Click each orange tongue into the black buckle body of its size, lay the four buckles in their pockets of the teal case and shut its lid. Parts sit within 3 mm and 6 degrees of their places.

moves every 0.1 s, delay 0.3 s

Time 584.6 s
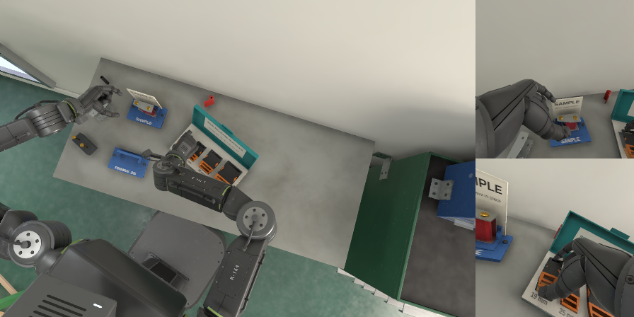C581 R461756303481595526564491576037t513505605i513572605m505537553r492536547l482535543e518694239 L417722324559581496493500400034t513493604i513429605m505464562r492467556l482468551e327679261

Rt501517499
hold
R501500499500499500500
R502501499501497500500
R502503500
R501505500501497500500
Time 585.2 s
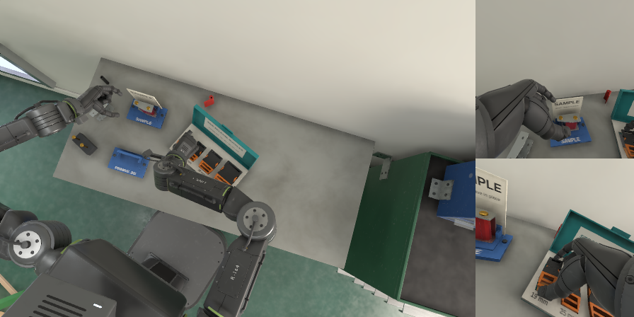C581 R461757303481595527564491576037t514505605i513572605m505537553r492536547l482535543e518696238 L417722324559581496493500400034t513493604i513429605m505464562r492467556l482468551e327679261

R501506499t500517499
R501505499
hold
R500501498
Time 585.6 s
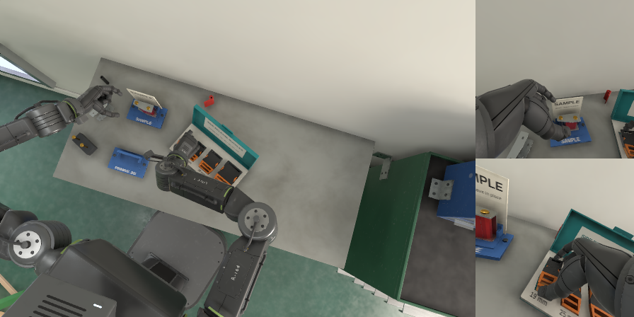C581 R462757303481594527562491578037t514505605i513572605m505537553r492536547l482535543e519696238 L417722324559581496493500400034t513493604i513429605m505464562r492467556l482468551e327679261

R499501498
R498501497
R498501498499500501500t500516499
R499502499496500503500
R500502500495500505500
